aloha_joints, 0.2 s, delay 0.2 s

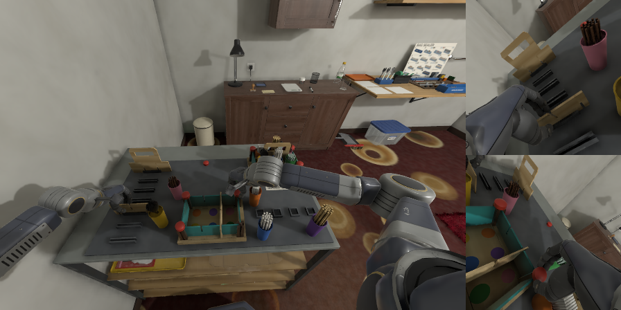R joints 45 73 -95 108 47 -63 45, 487 -92 115, 0 0 -100, 92 40 0, 23, tips 15 26 124, 24 64 125, 7 65 125, -10 43 56, -22 42 51. L joints 74 72 -98 92 60 -48 19, 524 342 70, 0 0 -100, -99 11 0, 22, tips 15 -28 124, 24 -66 126, 6 -65 125, -10 -41 66, -21 -39 59. Torso joints 598. Base. Camera 115 -13 646, 73 -12 -67, -16 -99 0
[1.298, 1.249, -1.705, 1.609, 1.049, -0.834, 0.328, 0.23, 0.015, -0.028, 0.124, 0.024, -0.066, 0.126, 0.006, -0.065, 0.125, -0.010, -0.041, 0.066, -0.021, -0.039, 0.059, 0.787, 1.278, -1.651, 1.877, 0.827, -1.102, 0.792, 0.24, 0.015, 0.026, 0.124, 0.024, 0.064, 0.125, 0.007, 0.065, 0.125, -0.010, 0.043, 0.056, -0.022, 0.042, 0.051, 0.598, 0.000, 0.000, 0.000]

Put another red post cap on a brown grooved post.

[1.297, 1.249, -1.704, 1.608, 1.050, -0.835, 0.328, 0.09, 0.015, -0.035, 0.124, 0.024, -0.056, 0.126, 0.006, -0.058, 0.125, -0.010, -0.040, 0.066, -0.021, -0.040, 0.059, 0.786, 1.277, -1.653, 1.874, 0.826, -1.101, 0.791, 0.25, 0.015, 0.025, 0.124, 0.024, 0.065, 0.125, 0.006, 0.066, 0.125, -0.010, 0.042, 0.056, -0.021, 0.041, 0.052, 0.598, 0.000, 0.000, 0.000]
